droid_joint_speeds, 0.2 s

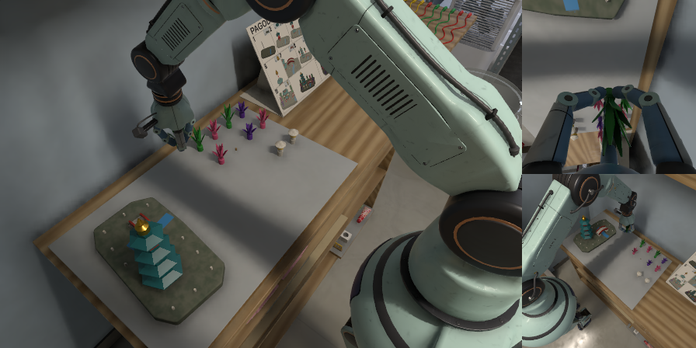R joints -2 47 82 -7 41 37, 615 0 920, 11 -8 -99, 86 -50 14, 12, tips 0 -14 146, 12 7 146, -12 7 146. Torso joints 322. Base. Camera 73 374 1516, 40 -52 -75, -79 -61 0

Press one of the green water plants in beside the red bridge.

[-0.41, 0.09, -0.21, 0.02, 0.12, -0.27, 1.00, 0.000, 0.000, 0.000, 0.000, 0.000, 0.000, 0.000, 0.000, 0.000, 0.000, 0.000, 0.000, 0.00]
